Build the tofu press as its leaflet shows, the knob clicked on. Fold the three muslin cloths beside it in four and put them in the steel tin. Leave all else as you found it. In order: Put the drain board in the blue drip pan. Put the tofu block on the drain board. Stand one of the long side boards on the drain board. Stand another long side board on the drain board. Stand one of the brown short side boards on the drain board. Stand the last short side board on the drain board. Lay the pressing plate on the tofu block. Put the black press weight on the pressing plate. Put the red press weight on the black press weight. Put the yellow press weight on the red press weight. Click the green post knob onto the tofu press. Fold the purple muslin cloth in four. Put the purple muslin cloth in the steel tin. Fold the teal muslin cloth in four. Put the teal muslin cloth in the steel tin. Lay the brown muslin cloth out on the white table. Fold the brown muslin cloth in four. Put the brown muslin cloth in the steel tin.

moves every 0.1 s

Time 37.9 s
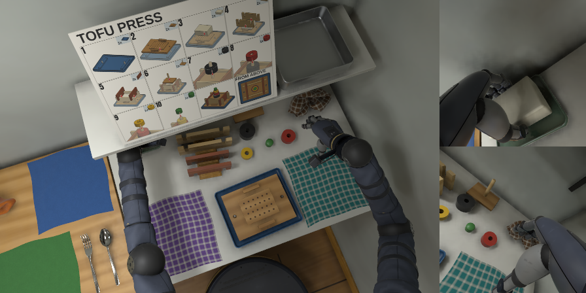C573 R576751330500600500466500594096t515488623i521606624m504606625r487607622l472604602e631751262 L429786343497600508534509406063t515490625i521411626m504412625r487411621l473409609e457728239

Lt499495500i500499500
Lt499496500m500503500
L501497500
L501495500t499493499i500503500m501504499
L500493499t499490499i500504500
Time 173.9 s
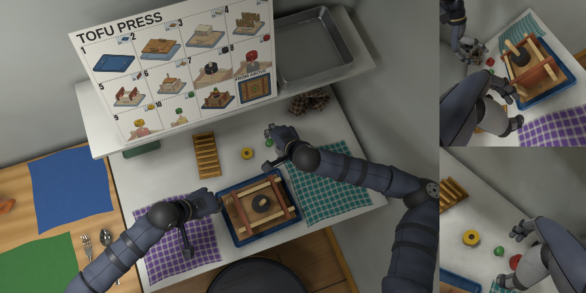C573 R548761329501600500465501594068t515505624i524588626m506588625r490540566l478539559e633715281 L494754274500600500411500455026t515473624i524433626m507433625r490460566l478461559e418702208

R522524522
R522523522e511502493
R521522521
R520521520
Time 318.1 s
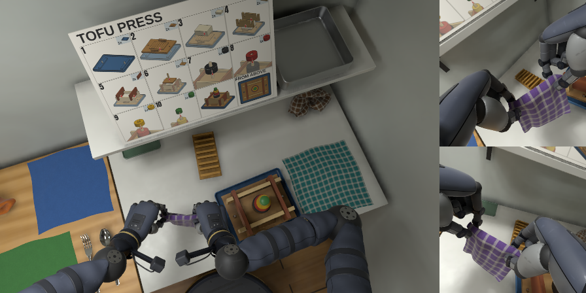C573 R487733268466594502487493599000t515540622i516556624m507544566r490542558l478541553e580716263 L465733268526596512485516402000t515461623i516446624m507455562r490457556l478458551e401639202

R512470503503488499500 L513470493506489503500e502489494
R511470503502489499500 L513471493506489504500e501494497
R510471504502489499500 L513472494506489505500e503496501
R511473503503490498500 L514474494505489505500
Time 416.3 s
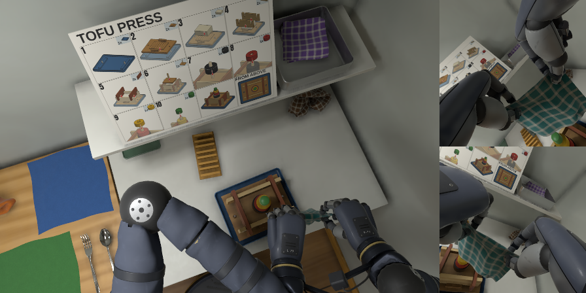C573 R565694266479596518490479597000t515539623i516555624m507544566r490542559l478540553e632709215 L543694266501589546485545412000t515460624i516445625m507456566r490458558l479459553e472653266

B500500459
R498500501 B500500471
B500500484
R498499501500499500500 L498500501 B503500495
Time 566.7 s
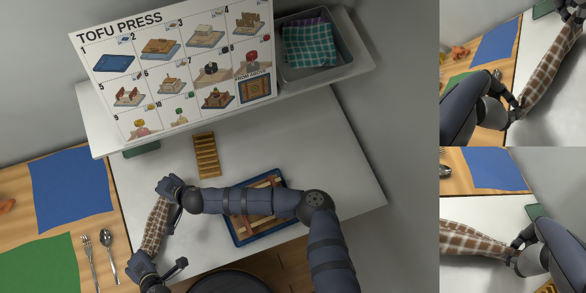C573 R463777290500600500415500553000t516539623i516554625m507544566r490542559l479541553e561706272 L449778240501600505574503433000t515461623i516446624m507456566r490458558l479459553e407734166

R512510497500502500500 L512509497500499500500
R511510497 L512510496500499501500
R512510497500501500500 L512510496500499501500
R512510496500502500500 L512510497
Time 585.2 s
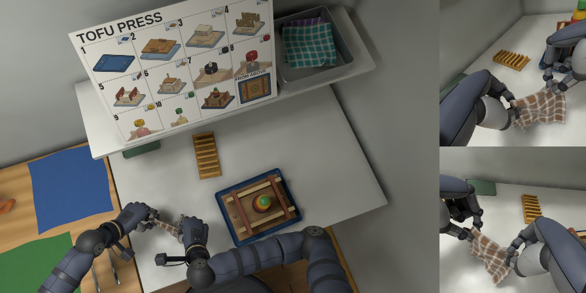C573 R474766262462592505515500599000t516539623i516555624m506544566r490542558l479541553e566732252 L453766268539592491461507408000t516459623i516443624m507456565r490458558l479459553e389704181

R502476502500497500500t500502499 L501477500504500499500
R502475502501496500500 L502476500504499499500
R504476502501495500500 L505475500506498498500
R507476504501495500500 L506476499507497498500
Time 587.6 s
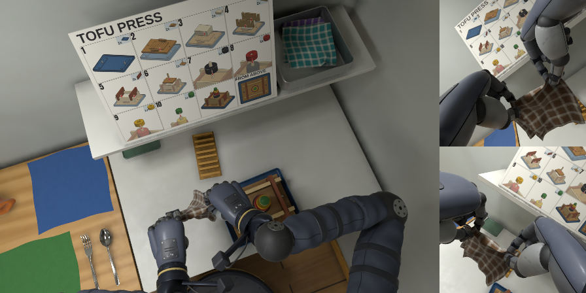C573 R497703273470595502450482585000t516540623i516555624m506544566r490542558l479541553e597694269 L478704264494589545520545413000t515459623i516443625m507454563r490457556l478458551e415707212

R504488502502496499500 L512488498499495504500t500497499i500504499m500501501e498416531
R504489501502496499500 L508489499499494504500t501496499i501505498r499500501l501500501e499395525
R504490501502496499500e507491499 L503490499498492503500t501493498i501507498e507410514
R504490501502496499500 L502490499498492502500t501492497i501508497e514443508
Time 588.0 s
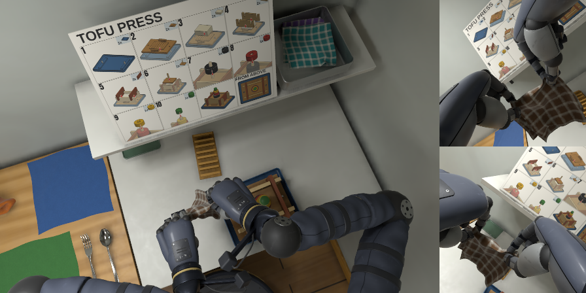C573 R499698273472596503444481580000t516540623i516555624m506544566r490542558l479541553e599691269 L481699263483589543527546415000t515459624i516443625m507455564r490457557l479458552e416670223

R503491501 L504490499499494502500t501491497i501510497r500500499e515465506
R503495501501498500500 L504494499499496502500t501492497i501508497m500499499l500500499e515475504
R502495502501498500500 L503494500499497501500t501496499i501504499e512479502
R501496501501498500500 L502496500499497501500m500500501r500500501l500500501e508482501
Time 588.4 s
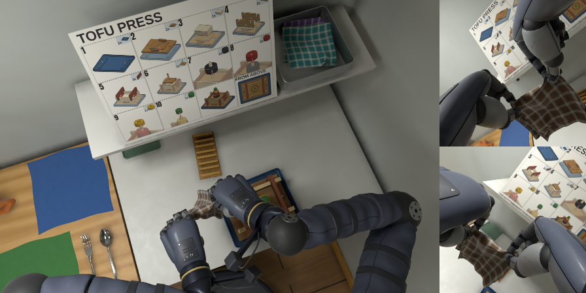C573 R501695274472596504441479578000t516540623i516555624m506544566r490542558l479541553e601688268 L483696263478589540532545417000t515459624i516443625m507455563r490457556l478458551e421657225

R501498500 L501498499m500501502
L501498499m500501503r500501502l501501502
hold
hold
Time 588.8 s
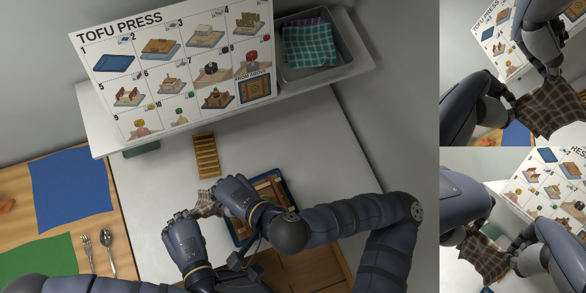C573 R501694274472596504440479577000t516540623i516555624m506544566r490542558l479541553e601688268 L483695263477589539533545417000t515459624i516443625m507456565r490458558l479459553e423655225

hold
hold
R500499500
hold
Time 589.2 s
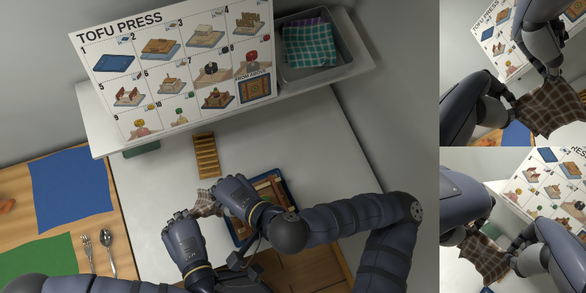C573 R501694274472596504440479577000t516540623i516555624m506544566r490542558l479541553e601688268 L483695263477589539533545417000t515459624i516443625m507456566r490458558l479459553e423655225

hold
hold
hold
hold
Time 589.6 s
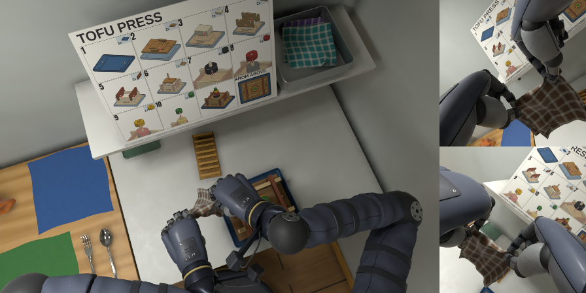C573 R501694274472596504440479577000t516540623i516555624m506544566r490542558l479541553e601688268 L483695263477589539533545417000t515459624i516443625m507456566r490458558l479459553e423655225

hold
hold
R500500499500500499500e496504501
Re489517501
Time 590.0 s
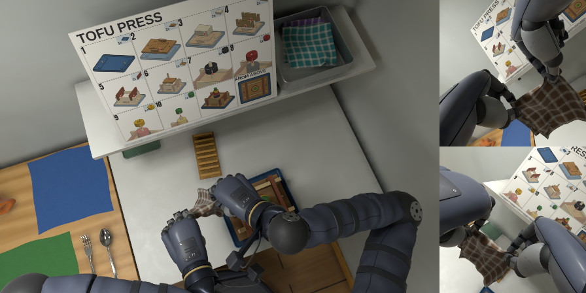C573 R501694274473596504440479577000t516540623i516555624m506544566r490542558l479541553e601688268 L483695263477589539533545417000t515459624i516443625m507456566r490458558l479459553e423655225

R499500500e483529501
Re479534500
Re475535498
Re472534496
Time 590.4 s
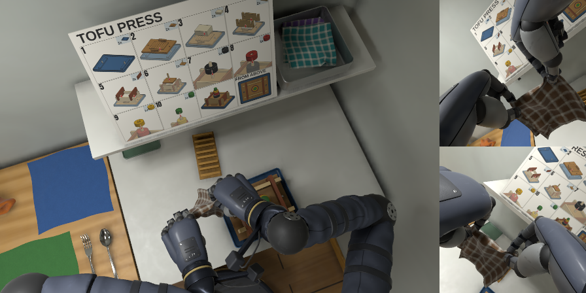C573 R501694274473596504440480577000t516540623i516555624m506544566r490542558l479541553e592702268 L483695263477589539533545417000t515459624i516443625m507456566r490458558l479459553e423655225

Rt500503499i501496499e470533495
Rt500502499i501497499m500500499e467532493
Re469527493
R500500500t500504499i501496499
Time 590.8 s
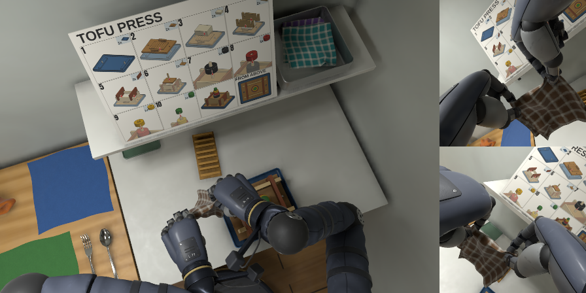C573 R501694274472596504440480577000t516539623i517554624m506545565r490542558l479541553e579715265 L483695263477589539533545417000t515459624i516443625m507456566r490458558l479459553e423655225

Rt500503499i500497499r500500499l500500499
Rt500502500i500498500
Rr500501500l501500500
Rm500500501r500500501l500500501
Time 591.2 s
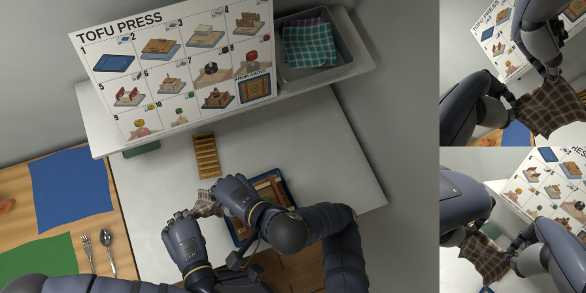C573 R501694274473596504440480577000t516539623i517554625m506544565r490542557l478541552e578716265 L483695263477589539533545417000t515459624i516443625m507456566r490458558l479459553e423655225

Rt499503499i500497499 B500500498
B500500489
B500500476
R502500500l501500500 L502500500 B500500462
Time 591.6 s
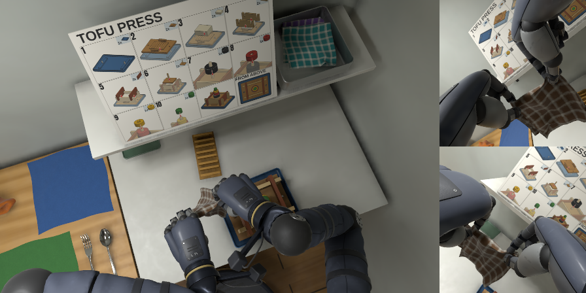C573 R504694275473596505442480579000t516539623i516554625m506544566r490542559l478541553e581716263 L486695264478589540531545416000t515459624i516443625m507456566r490458558l479459553e425655228

B500500451
B500500441
L501500500 B500500434
R501500499 B500500428
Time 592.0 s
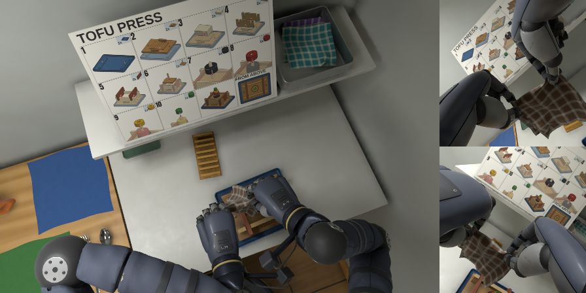C573 R525694275474596510456480588000t515539623i516554625m506544566r490542559l479541553e598716251 L505695268485589543516545412000t515459624i516443625m507456566r490458558l479459553e438655243

B500500424
B500500423
B500500425
R500499500 B500500429
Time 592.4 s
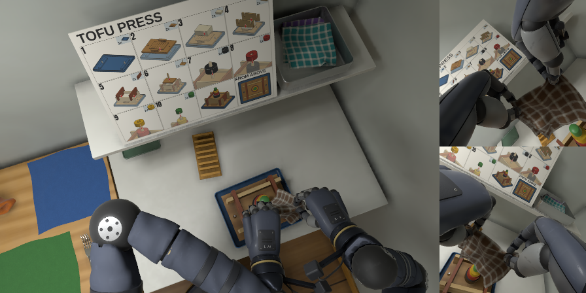C573 R551694271477596515477480595000t515539623i516554625m506544566r490542559l479541553e617716230 L530695268495589545496545411000t515459624i516443625m507456566r490458558l479459553e459655258

B500500435
B500500443
B500500453
B500500465
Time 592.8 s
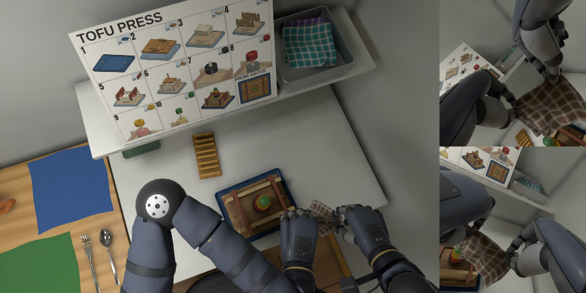C573 R569694264480596519493480598000t515539623i516554625m506544566r490542559l479541553e628716212 L548695264502589546482545413000t516459624i516443625m507456566r490458558l479459553e478655267

R498500500 B500500478
B501500491
R497500501 L498500501 B509500499
L498500501 B522500501
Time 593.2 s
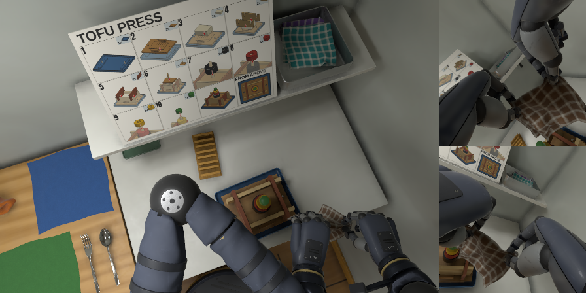C573 R574694261481596520498479598000t515539623i516554625m506544566r490542559l479541553e630716209 L553695263505589546477546414000t516459624i516443625m507456566r490458558l479459553e482655270

B537500501
B548500500
B555500500
B556500499
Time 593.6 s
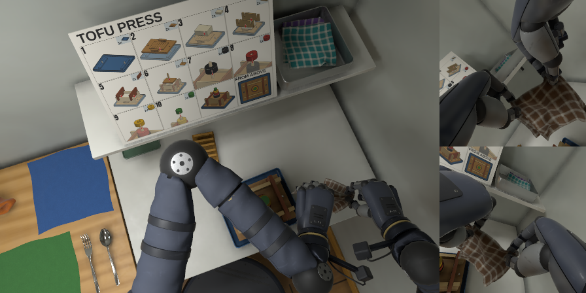C573 R579694281481596520498480598000t515539623i516554625m506544566r490542559l479541553e635716227 L558695283505589545477545414000t516459624i516443625m507456566r490458558l479459553e487655289

B552500499
R499498497 B542500500
B529500500
B513500501
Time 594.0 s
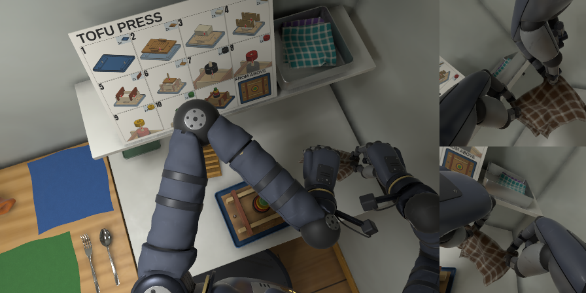C573 R583695300481596519498480598000t515539623i516554625m506544566r490542559l479541553e639716245 L563695302505589545477545414000t516459624i516443625m507456566r490458559l479459553e491655306

B503500509
B499500526
R497499497 L497498497 B499500545
B499500556
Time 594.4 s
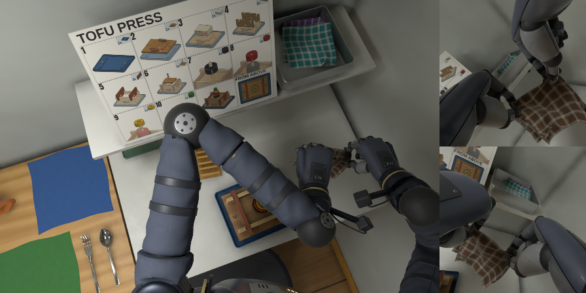C573 R579694301480596519494479598000t515539623i516554625m506544566r490542559l479541553e636716253 L558695302503589546481545413000t516459624i516443625m507456566r490458559l479459553e484655304

B500500557
R499500502 B500500549
B500500533
Rt500503499
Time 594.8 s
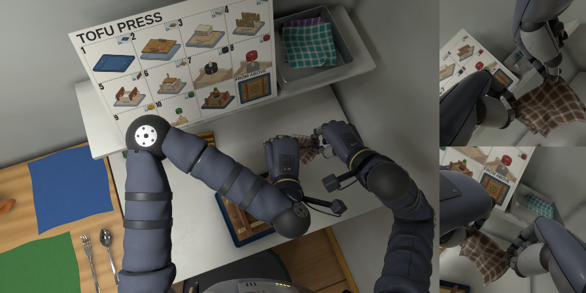C573 R559694310477596515478480595000t515539623i516554625m506544566r490542559l479541553e626716268 L539695307496589545496545411000t516459624i516443625m507456566r490458559l479459553e468655297

R503499498 L503500498
R503500500
hold
hold
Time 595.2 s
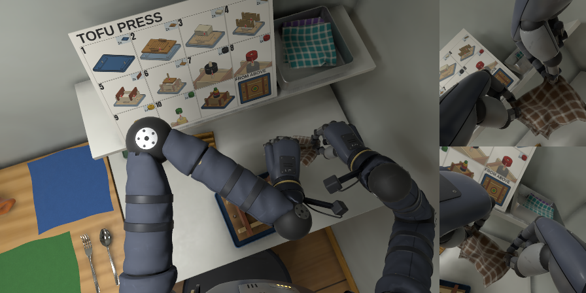C573 R561694309477596515478480595000t515539623i516554625m506544566r490542559l479541553e626716268 L540695306495589545496545411000t516459624i516443625m507456566r490458559l479459553e469655297

hold
hold
hold
hold
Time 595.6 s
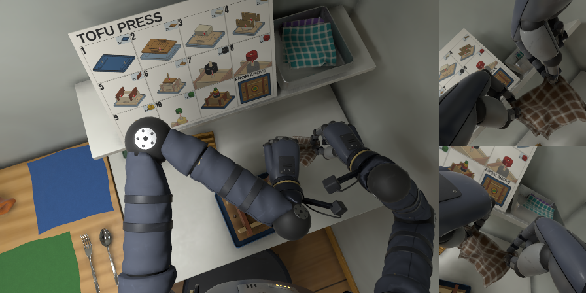C573 R560694309477596515478480595000t515539623i516554625m506544566r490542559l479541553e626716268 L539695306495589545496545411000t516459624i516443625m507456566r490458559l479459553e469655297

hold
hold
hold
hold
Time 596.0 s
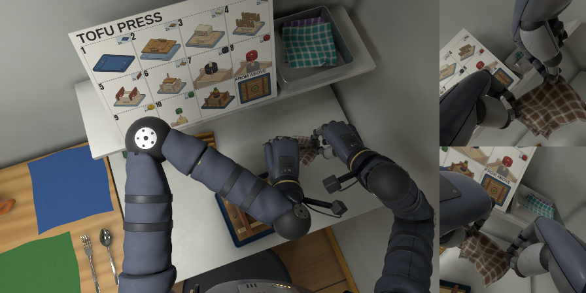C573 R560694309477596515478480595000t515539623i516554625m506544566r490542559l479541553e626716268 L539695306495589545496545411000t516459624i516443625m507456566r490458559l479459553e469655297

hold
hold
R501499502e504497499 L501497502e501495499
R503498504e509493499 L503495504e501489498
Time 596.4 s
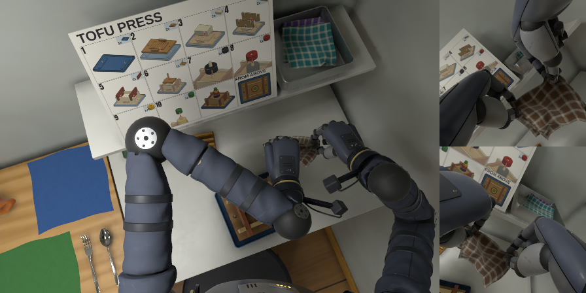C573 R560694309477596515478480595000t515539623i516554625m506544566r490542559l479541553e627715268 L540695306495589545496545411000t516459624i516443625m507456566r490458559l479459553e469654297

R505496505500499500500e511491499 L505494505e502487497
R506494506e511489499 L506493506500499500500e503486497
R507492509e513485499 L507492508e504482495
R508491510500499500500e515483498 L507491510500499500500e504479494
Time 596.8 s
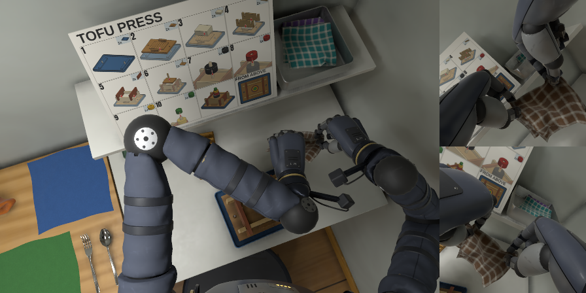C573 R562692312477596515477480595000t515539623i516554625m506544566r490542559l479541553e632710268 L542692309495589545496545411000t515459624i516443625m507456566r490458559l479459553e470648295

R509490512e511486499 L508489511500499500500e505477492
R509488513 L510488512500499500500e506478492
R511487515500499501500 L511487513500499500500e507484493
R512486516501498501500 L512486515500499500500
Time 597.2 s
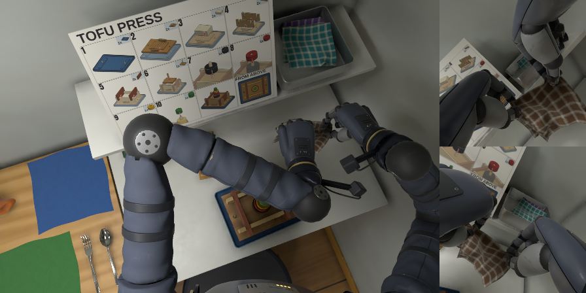C573 R567687318477596514475480595000t515539623i516554625m506544566r490542559l479541553e635705268 L546687315494589545498545411000t515459624i516443625m507456566r490458559l479459553e472639292

R513485518501498500500 L513485517500498500500
R515484519 L514483518
R515483520500498500500 L515483518501498499500
R514483520 L515483518
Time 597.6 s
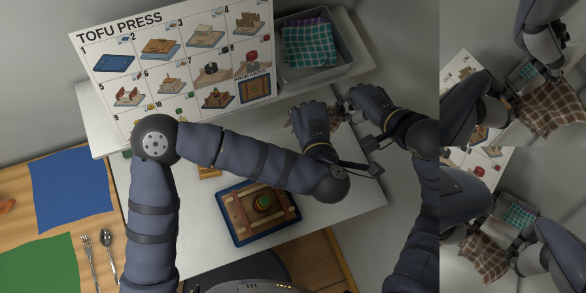C573 R573680326476596514473479594000t515539623i516554625m506544566r490542559l479541553e636701270 L552680322493589545501545411000t515459624i516443625m507456566r490458559l479459553e477637291

R513484519500499500500t500504499i501496499 L513485518500499500500t500495498i500506498
R511487518501499500500t500503499 L511486517500499500500t500496499i500505499
R508490517 L508489516
R505492517500499500500 L506491516501499500500i501505498
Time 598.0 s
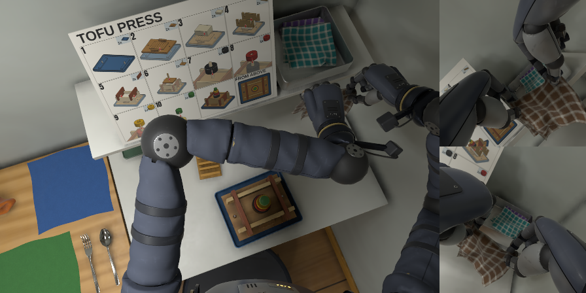C573 R578674334476596514471479593000t516539624i517554625m506544566r490542559l479541553e635696273 L557674330492589545502545411000t515459624i516444626m507456566r490458559l479459553e481637290

R503493516t500504499 L504494516t501495498i501505498
R502495515 L502495515t501494498
R502496516 L501496515
R500497516 L500497516
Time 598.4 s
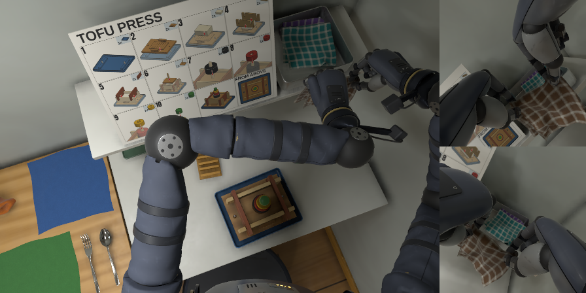C573 R579672341476596513470480593000t516539624i517554625m506544566r490542559l479541553e633693276 L559672337491589545503545411000t515459624i516444625m507456566r490458559l479459553e482637290

R499498516 L499498517500499499500
R498499517 L498499517
R498500518 L498500517500500500500
R497499518501499500500 L497500518
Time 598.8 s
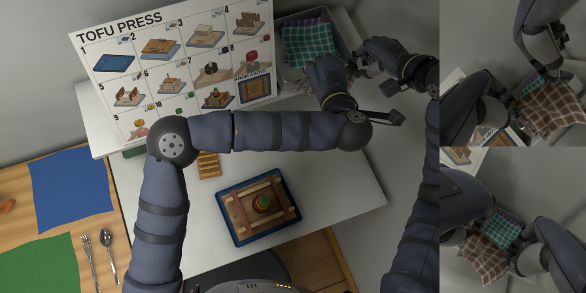C573 R579672349476596513470480593000t516539624i517554625m506544566r490542559l479541553e629691279 L558671344491589545503545411000t515459624i516444625m507456566r490458559l479459553e482639291

R497499518 L496500518
R497500518 L496500518
R497500518 L497500518
R497500517 L497500518
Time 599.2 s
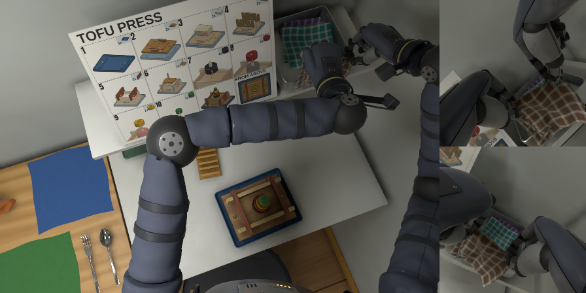C573 R577671357476596513469479593000t516539624i517554625m506544566r490542559l479541553e626689282 L557671352491589545503545411000t515459624i516444625m507456566r490458559l479459553e482641292

R497500517 L498500518e500511504
R497499518 L497499518e501513505
R497499518 L497500517
R497500517 L497500517
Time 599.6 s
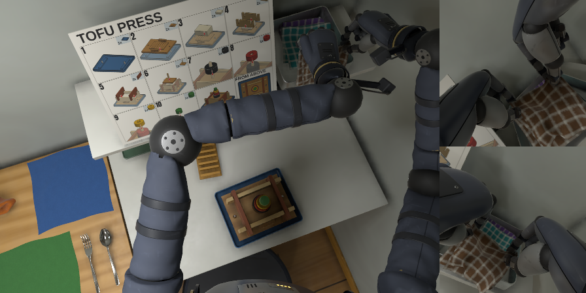C573 R576671364476596513469479593000t516539624i517554625m506544566r490542559l479541553e621686285 L556671359491589545503545411000t515459624i516444625m507456566r490458559l479459553e482645294

R497500515 L497500515
R498500513 L498499513
R498500511 L498499511
R498499509 L499500509
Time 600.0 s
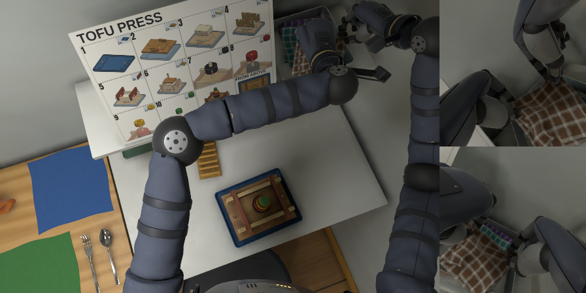C573 R575671370476596513469479593000t516539624i517554625m506544566r490542559l479541553e618683287 L555671366491589545503545411000t515459624i516444625m507456566r490458559l479459553e483647294

R499499507 L499500507
R500500505 L499499505
hold
L500500500
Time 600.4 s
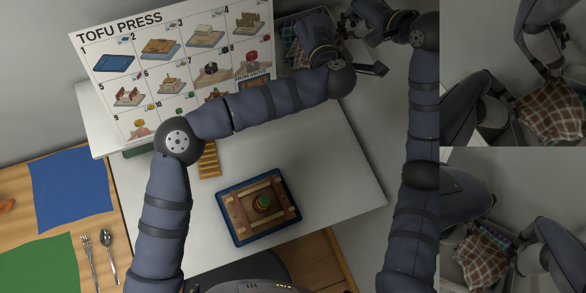C573 R575672373476596514469479593000t516539624i517554625m506544566r490542559l479541553e617682288 L554671368491589545503545411000t515459624i516444625m507456566r490458559l479459553e484647294

hold
hold
hold
hold
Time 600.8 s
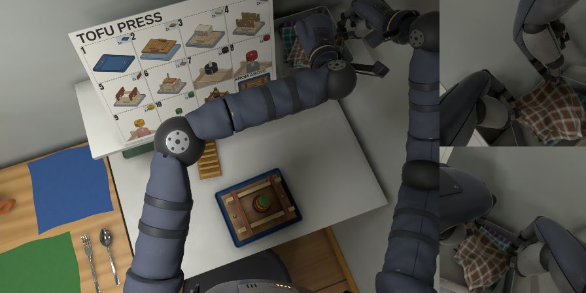C573 R575671373476596514469479593000t516539624i517554625m506544566r490542559l479541553e617682288 L554671368491589545503545411000t515459624i516444625m507456566r490458559l479459553e484647294

hold
hold
hold
hold
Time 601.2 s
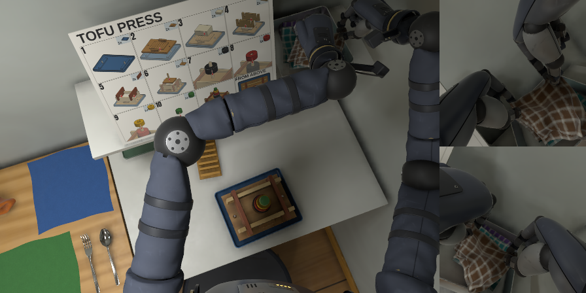C573 R575671373476596514469479593000t516539624i517554625m506544566r490542559l479541553e617682288 L554672368491589545503545411000t515459624i516444625m507456566r490458559l479459553e484647294

hold
hold
hold
hold
